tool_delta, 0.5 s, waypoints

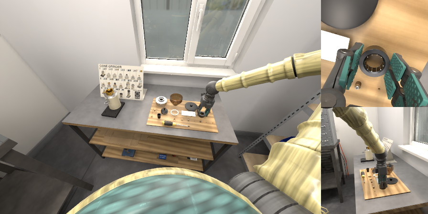R 330 621 568, -1 100 1, 99 1 -14, 48. Camera 666, 0 70 71, 100 0 0

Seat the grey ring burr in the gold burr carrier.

R501477413500500500495
